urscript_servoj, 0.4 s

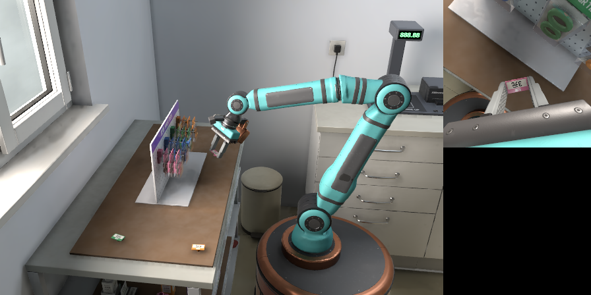R joints -3 -26 128 11 56 124, 469 59 922, 38 18 -91, 78 -59 20, 39. Camera 76 1535 1768, 21 -85 -48, -97 -24 -1
servoj([-0.0567, -0.4581, 2.2349, 0.1930, 0.9710, 2.1617])
rq_move(165)

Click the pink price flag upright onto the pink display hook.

servoj([-0.1342, -0.5581, 2.3323, 0.3774, 0.6318, 1.5024])
rq_move(188)
